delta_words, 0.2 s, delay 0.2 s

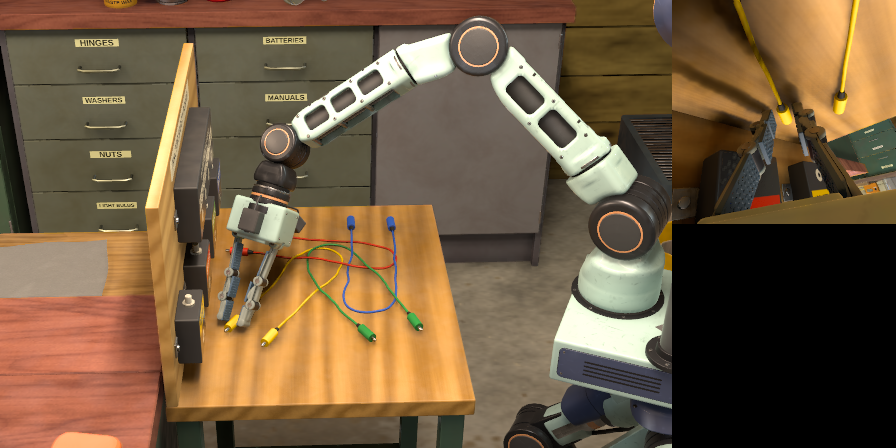R -163 1019 1411, -28 79 -54, 89 1 -46, 25. Base. Camera 1043, 0 52 86, 100 0 0

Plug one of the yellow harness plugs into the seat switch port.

R down 2 tipaway 0 close 25 B500500500
